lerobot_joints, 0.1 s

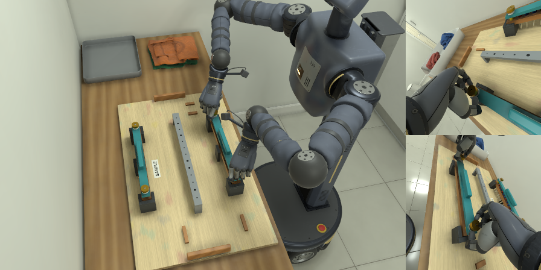R joints 75 52 -92 126 60 -49 25, 423 -83 100, -1 1 -100, 56 83 1, 17, tips 17 24 106, 17 70 108, 6 43 73, -10 41 63, -22 40 56. L joints 94 42 -114 131 55 -102 143, 423 214 103, 0 0 -100, -62 -78 -1, 17, tips 17 -24 106, 17 -69 108, 6 -43 72, -10 -41 63, -22 -40 56. Torso joints 687. Base. Camera 721 911 1143, -16 -65 -75, -97 23 1
{"right_j1.pos": 75.0, "right_j2.pos": 52.1, "right_j3.pos": -91.9, "right_j4.pos": 126.4, "right_j5.pos": 59.9, "right_j6.pos": -49.4, "right_j7.pos": 25.2, "right_grip.pos": 18, "right_thumb_x.pos": 16.5, "right_thumb_y.pos": 24.4, "right_thumb_z.pos": 105.9, "right_index_x.pos": 17.0, "right_index_y.pos": 69.8, "right_index_z.pos": 107.8, "right_middle_x.pos": 6.2, "right_middle_y.pos": 43.2, "right_middle_z.pos": 72.5, "right_ring_x.pos": -10.3, "right_ring_y.pos": 40.6, "right_ring_z.pos": 63.3, "right_little_x.pos": -21.9, "right_little_y.pos": 39.8, "right_little_z.pos": 55.8, "left_j1.pos": 93.9, "left_j2.pos": 42.5, "left_j3.pos": -113.9, "left_j4.pos": 131.2, "left_j5.pos": 55.2, "left_j6.pos": -102.1, "left_j7.pos": 142.9, "left_grip.pos": 18, "left_thumb_x.pos": 16.6, "left_thumb_y.pos": -24.1, "left_thumb_z.pos": 106.4, "left_index_x.pos": 17.0, "left_index_y.pos": -69.1, "left_index_z.pos": 107.7, "left_middle_x.pos": 6.0, "left_middle_y.pos": -43.1, "left_middle_z.pos": 72.2, "left_ring_x.pos": -9.8, "left_ring_y.pos": -40.5, "left_ring_z.pos": 63.5, "left_little_x.pos": -21.8, "left_little_y.pos": -40.1, "left_little_z.pos": 55.8, "t1.pos": 686.8, "forward.pos": 0.0, "left.pos": 0.0, "turn_left.pos": 0.0}

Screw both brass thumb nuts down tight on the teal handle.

{"right_j1.pos": 79.4, "right_j2.pos": 51.1, "right_j3.pos": -95.1, "right_j4.pos": 119.7, "right_j5.pos": 82.1, "right_j6.pos": -45.0, "right_j7.pos": -7.5, "right_grip.pos": 18, "right_thumb_x.pos": 16.5, "right_thumb_y.pos": 24.5, "right_thumb_z.pos": 105.8, "right_index_x.pos": 16.4, "right_index_y.pos": 69.3, "right_index_z.pos": 107.6, "right_middle_x.pos": 6.2, "right_middle_y.pos": 43.0, "right_middle_z.pos": 73.0, "right_ring_x.pos": -10.3, "right_ring_y.pos": 40.5, "right_ring_z.pos": 64.5, "right_little_x.pos": -21.2, "right_little_y.pos": 39.0, "right_little_z.pos": 58.2, "left_j1.pos": 94.5, "left_j2.pos": 43.9, "left_j3.pos": -115.1, "left_j4.pos": 132.6, "left_j5.pos": 51.9, "left_j6.pos": -99.6, "left_j7.pos": 138.3, "left_grip.pos": 18, "left_thumb_x.pos": 16.6, "left_thumb_y.pos": -24.1, "left_thumb_z.pos": 107.3, "left_index_x.pos": 16.6, "left_index_y.pos": -69.2, "left_index_z.pos": 107.7, "left_middle_x.pos": 5.8, "left_middle_y.pos": -43.6, "left_middle_z.pos": 74.1, "left_ring_x.pos": -9.8, "left_ring_y.pos": -40.5, "left_ring_z.pos": 65.5, "left_little_x.pos": -22.0, "left_little_y.pos": -40.1, "left_little_z.pos": 57.5, "t1.pos": 686.7, "forward.pos": 0.0, "left.pos": 0.0, "turn_left.pos": 0.0}
